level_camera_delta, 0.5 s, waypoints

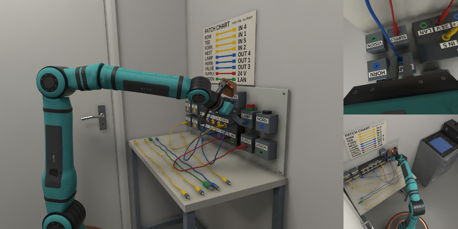R 264 209 952, 73 61 30, -38 -1 92, 12. Camera 406, -1 18 98, 100 3 0

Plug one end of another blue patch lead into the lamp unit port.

R514499506500500500488
